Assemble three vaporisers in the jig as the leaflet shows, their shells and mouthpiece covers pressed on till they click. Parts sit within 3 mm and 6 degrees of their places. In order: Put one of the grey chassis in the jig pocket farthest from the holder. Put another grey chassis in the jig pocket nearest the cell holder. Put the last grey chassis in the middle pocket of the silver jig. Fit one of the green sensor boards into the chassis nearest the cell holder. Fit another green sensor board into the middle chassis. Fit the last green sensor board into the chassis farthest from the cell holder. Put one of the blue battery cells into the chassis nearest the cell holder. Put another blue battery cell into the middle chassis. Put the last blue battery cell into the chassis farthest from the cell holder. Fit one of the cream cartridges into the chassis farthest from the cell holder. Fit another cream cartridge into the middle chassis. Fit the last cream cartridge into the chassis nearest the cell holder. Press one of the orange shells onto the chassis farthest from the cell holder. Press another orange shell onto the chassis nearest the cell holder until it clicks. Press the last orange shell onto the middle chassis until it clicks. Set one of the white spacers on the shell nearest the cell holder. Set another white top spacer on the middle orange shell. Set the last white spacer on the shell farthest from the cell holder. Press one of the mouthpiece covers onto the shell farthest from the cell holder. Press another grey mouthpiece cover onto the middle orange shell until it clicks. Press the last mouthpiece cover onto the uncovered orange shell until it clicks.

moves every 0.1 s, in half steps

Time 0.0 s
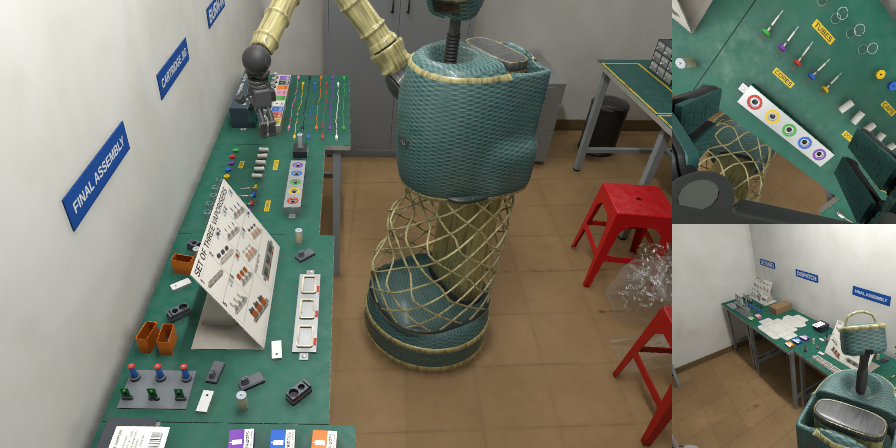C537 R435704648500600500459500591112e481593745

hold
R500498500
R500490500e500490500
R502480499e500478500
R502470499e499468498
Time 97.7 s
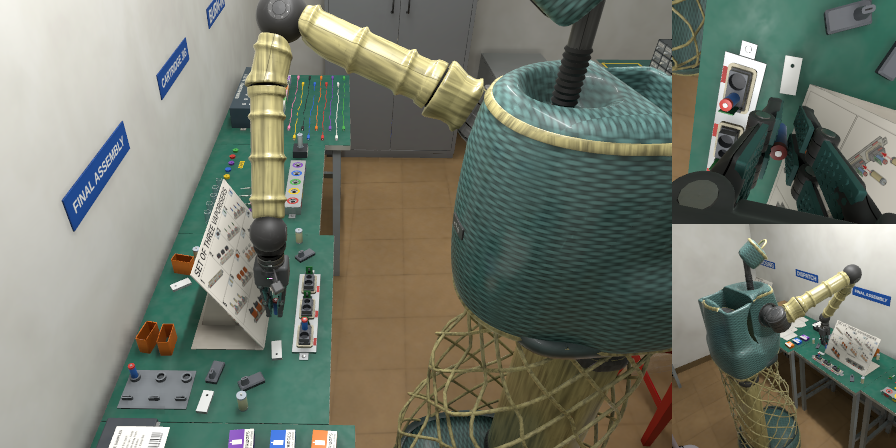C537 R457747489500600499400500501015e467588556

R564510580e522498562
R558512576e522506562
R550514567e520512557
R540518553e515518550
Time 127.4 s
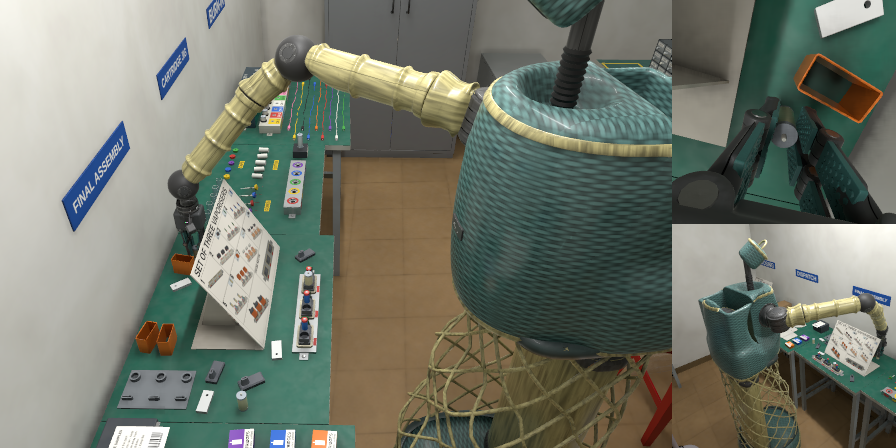C537 R388766570500600500400500501020e471624587

R506428487e517448515
R509412479e518438514
R511402472e521428511
R513396467
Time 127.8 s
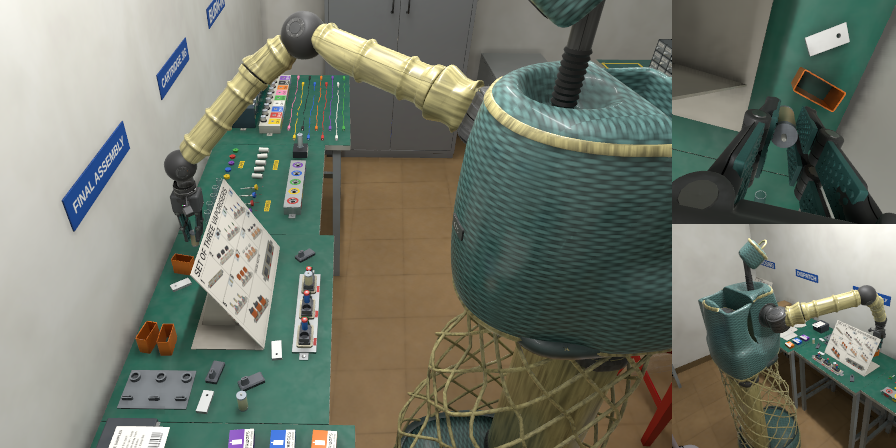C537 R389748566499600500400499501019e475610590

R516394464
R520394462
R521396462e530430505
R523398459
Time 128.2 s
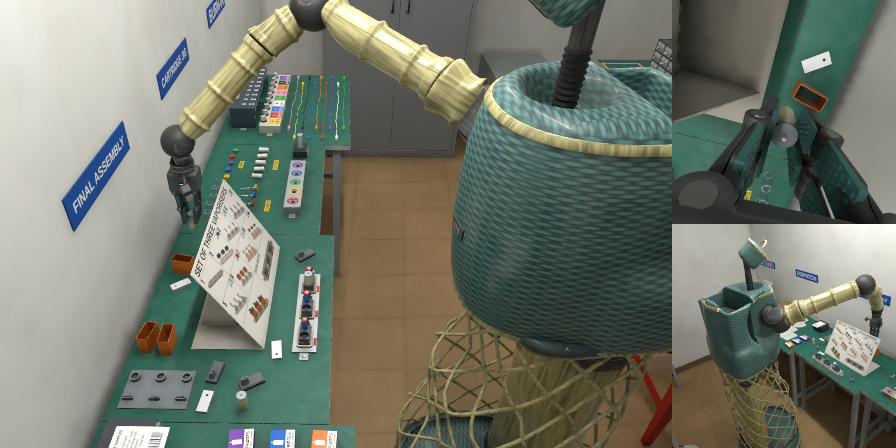C537 R394723558499600500400499501019e482593590

R526400457
R530400456
R538404455
R549410455e541440506
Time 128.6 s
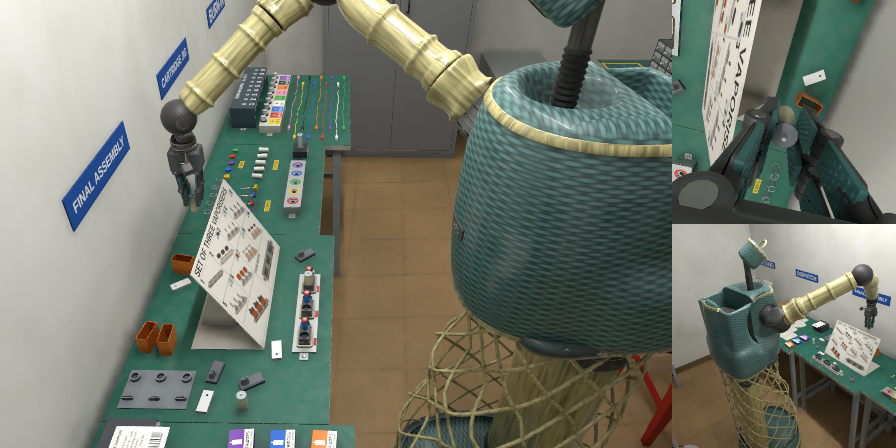C537 R401702548499600500400499501019e489577590

R566432455
R581460455
R590498456
R594530459e517478500
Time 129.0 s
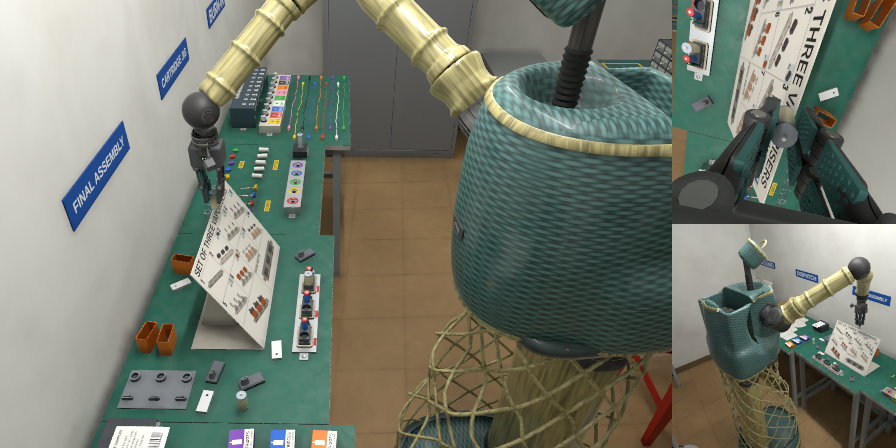C537 R419697539499600500400499501019e498566591

R590550461e504490494
R586560462e493492483
R582564462e485494474
R580566462e477496464
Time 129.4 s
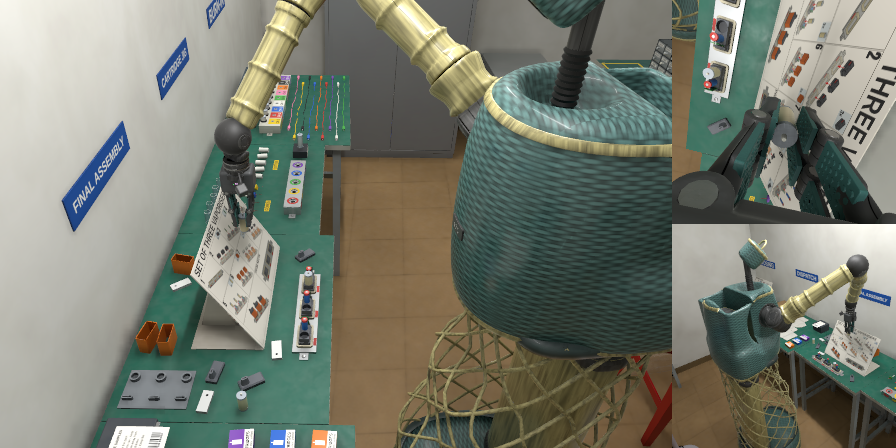C537 R437710531500600500400500501019e497564587

R579566461e469496454
R577568461e460498442
R575570462e455502429
R575572462e449506415
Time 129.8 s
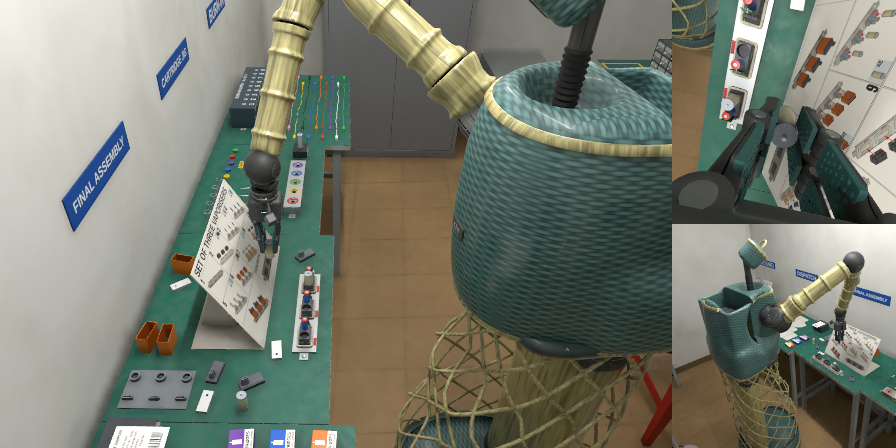C537 R452724523500600500400500501019e489563574

R573570461e445508397
R573570461e443516387
R569570462e448536415
R562566467e454562477
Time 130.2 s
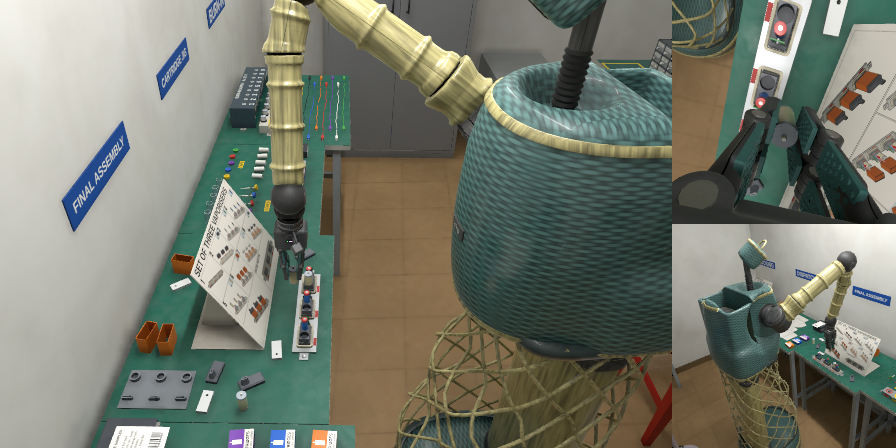C537 R469741514500600500400500500019e476568552

R551562476
R537558484
R520552490
R506544493
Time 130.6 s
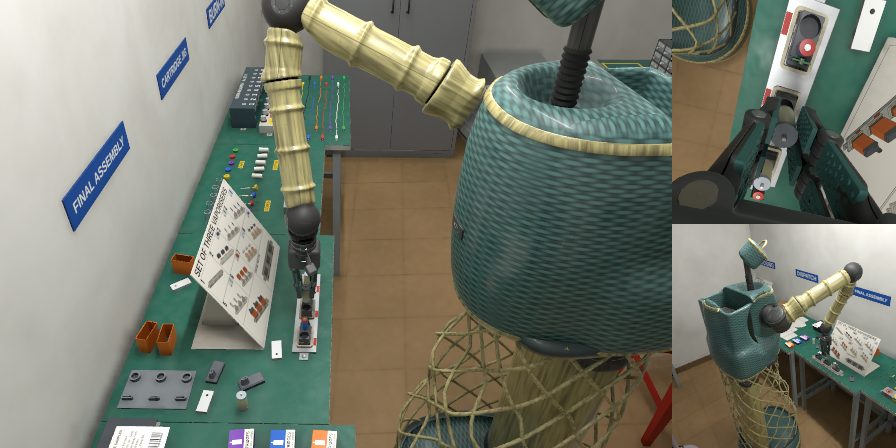C537 R476753511500600500400500501019e469584557

R501534497
R500524500
R501514502
R500504500
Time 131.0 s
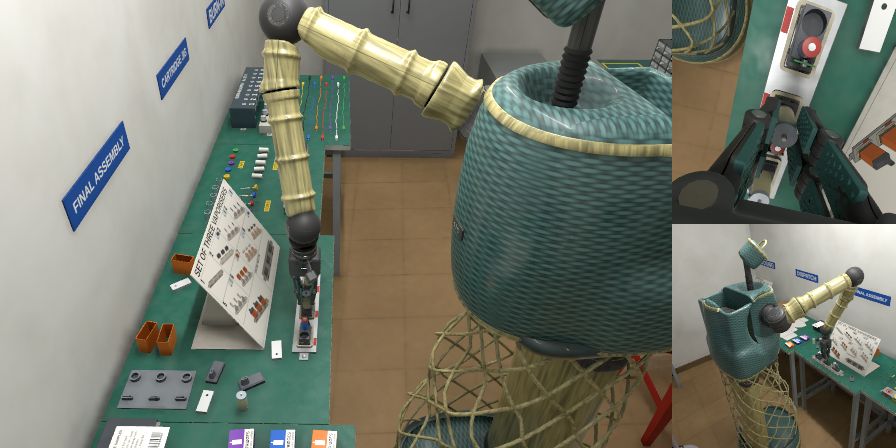C537 R476758511500600500400500501019e467591559

hold
hold
R501500502
R500502504
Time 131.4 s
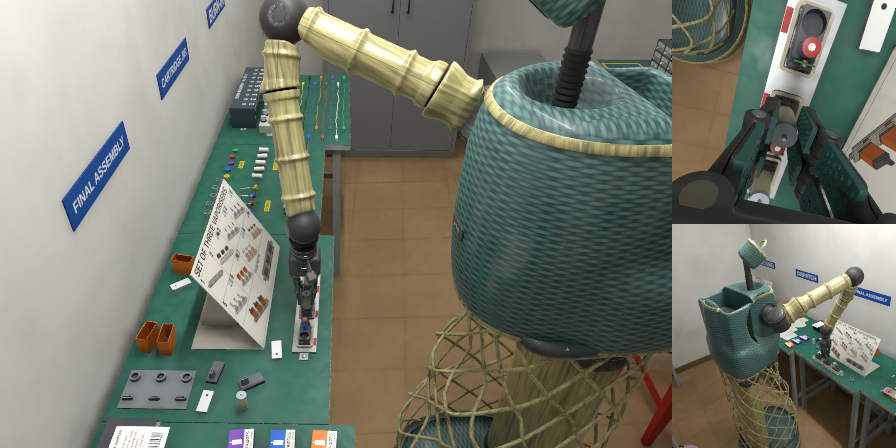C537 R476758511500600500400500501019e467591559

R499504503
R500506500
R500508500
R500510500
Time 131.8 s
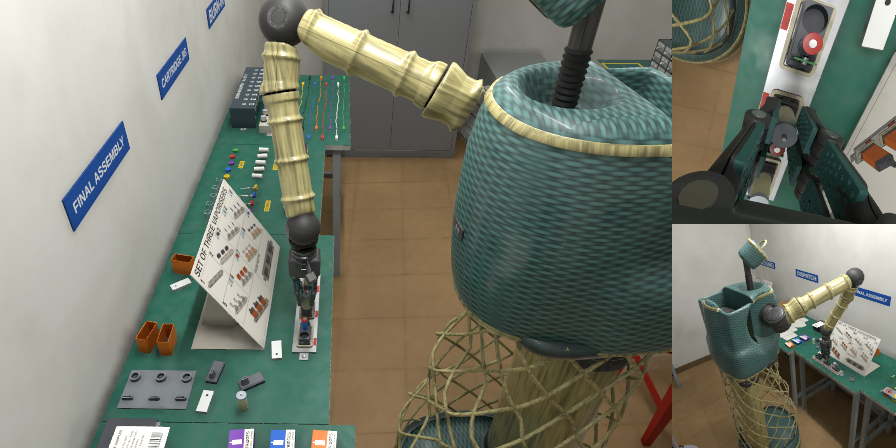C537 R476760511500600500400500501019e466592560

R500512500
R500514500
R500518500
R499520498
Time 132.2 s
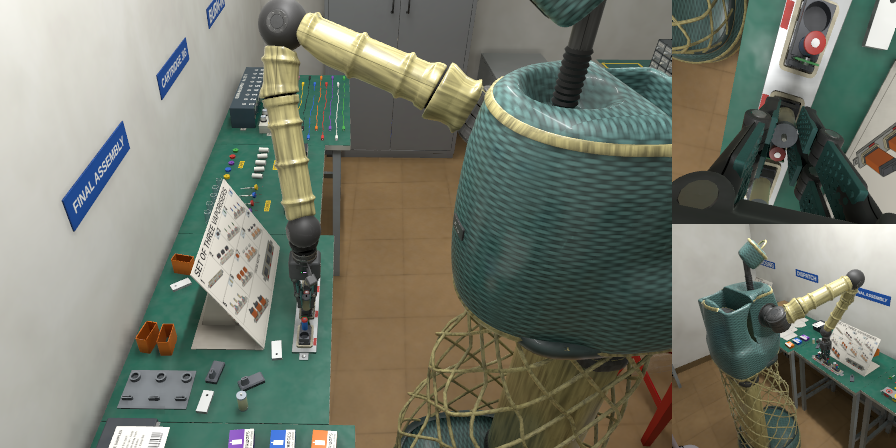C537 R476762511500600500400500501019e466595560

R500524500
R500524500
R500518500
hold
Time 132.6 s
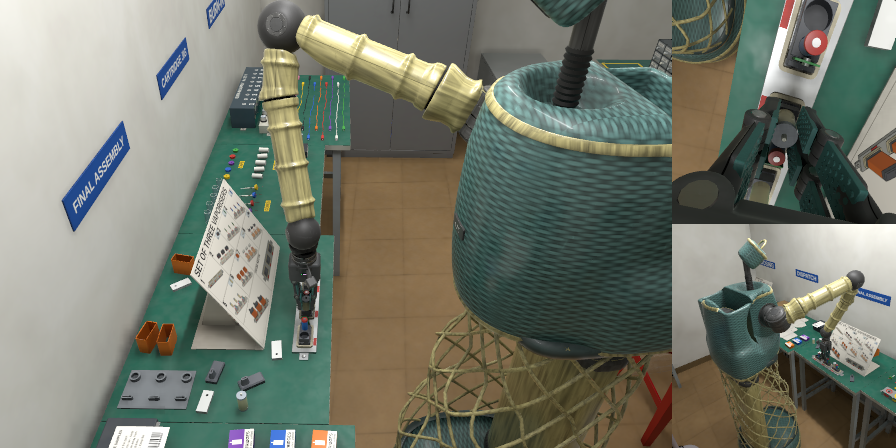C537 R476763511500600500400500501019e465596560

hold
hold
hold
R500508500
